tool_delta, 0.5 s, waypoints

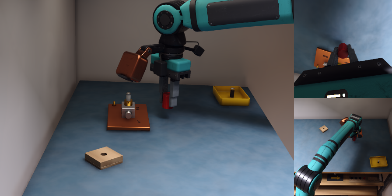R 74 423 1256, 0 100 0, 63 0 -78, 29. Camera 1278, 1 32 95, 100 -4 0

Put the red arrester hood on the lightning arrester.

R448464439500500466471
